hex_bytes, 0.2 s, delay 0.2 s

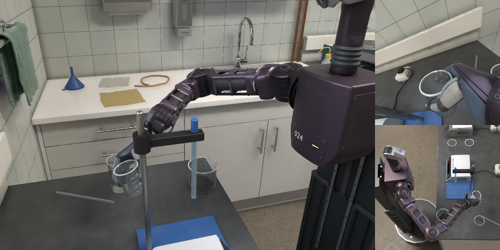R -154 490 680, 10 53 -84, -97 26 5, 47, tips 14 8 104, 18 66 105, 3 70 106, -11 71 102, -23 67 92. Camera 1546, 0 44 90, 100 0 0

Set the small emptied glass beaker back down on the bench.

79A94299F7B18346AE996800800800800800800800800800800800800800800800
